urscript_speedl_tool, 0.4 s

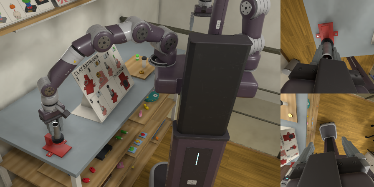R 347 518 1375, 0 100 0, 100 0 -5, 94. L -339 786 833, 0 100 0, 71 0 70, 32. Base. Camera 909, 2 57 82, 100 -3 0

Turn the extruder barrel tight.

speedl(in_tool([0.000, 0.000, 0.000, 0.00, 0.00, 0.00]), a=5) # right
rq_move(0) # right
speedl(in_tool([0.000, 0.000, 0.000, 0.00, 0.00, 0.00]), a=5) # left
rq_move(119) # left
set_base([0.000, 0.000, 0.000])
